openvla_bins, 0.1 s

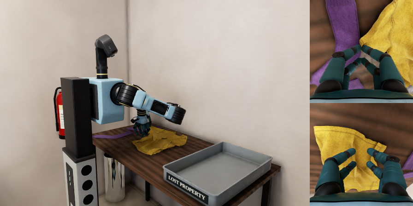R -89 205 1415, -2 96 29, -76 -20 62, 25, tips 18 -20 131, 19 21 131, -19 20 131, -19 -21 131. L -61 190 1749, 21 97 13, 44 3 -90, 0, tips 18 7 130, 19 -6 132, -19 -5 133, -19 5 133. Base. Camera 562, 0 -98 -18

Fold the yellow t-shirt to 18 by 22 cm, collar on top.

122 132 134 122 131 132 42 128 131 127 128 124 127 128 124 127 128 132 127 128 128 128 128 128 128 0 128 128 128 128 128 128 128 128 128 128 128 128 128 128 128
